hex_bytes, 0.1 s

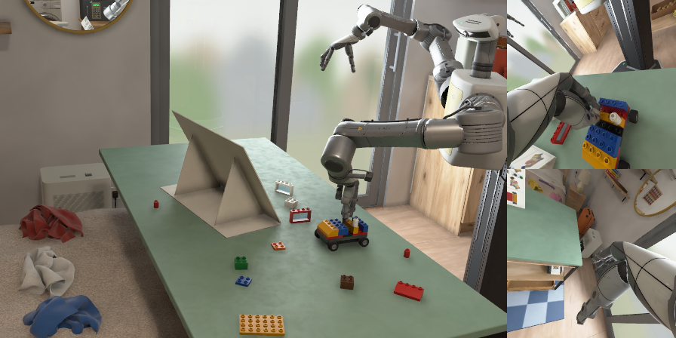R 371 414 2371, 0 100 0, -99 0 14, 104, tips 9 -10 133, 25 112 135, 6 113 135, -11 113 131. L 302 672 1509, 0 100 1, -40 1 -92, 6, tips 17 -40 135, 26 -63 136, 7 -61 135, -11 -46 60. Base. Camera 749, 2 34 94, 100 -6 0

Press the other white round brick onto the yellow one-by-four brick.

8008008008008008000008008008008008008008008008008008008008018017EC800800800FFF7F387382681A7A68268007E680D800800800800800800
